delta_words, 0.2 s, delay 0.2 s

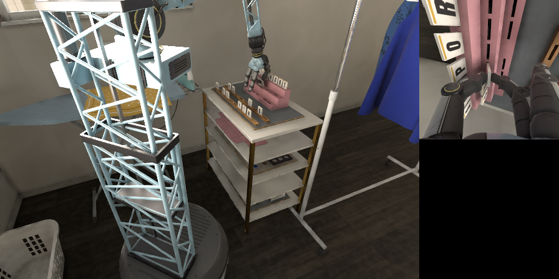R 304 578 1485, 22 95 23, -89 29 -35, 1, tips 0 -14 175, 30 102 174, 0 10 178, -30 95 176. Base. Camera 709, -2 57 82, 100 4 0

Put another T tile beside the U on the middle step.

R right 5 down 5 away 6 tipnear 7 cw 2 tipleft 2 close 1t500502500i500502499m500497499r500500500
